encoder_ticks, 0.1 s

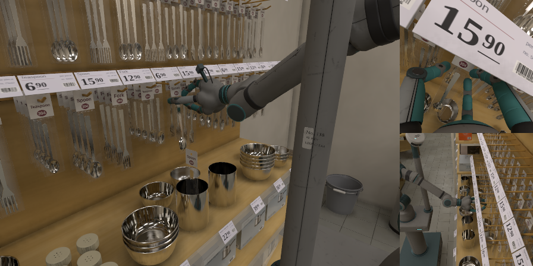R joints -78 -20 48 97 -27 -28 113, 169 699 406, -1 99 -16, 100 1 -1, 39, tips 0 -53 182, 15 11 180, -12 11 179. Camera -432 88 552, 71 63 -31, 66 -75 -1
1161,1821,2589,3155,1740,1730,3329,39,0,-53,182,15,11,180,-12,11,179

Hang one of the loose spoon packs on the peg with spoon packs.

1157,1835,2602,3137,1769,1703,3302,24,0,-33,177,12,-1,176,-10,-2,175
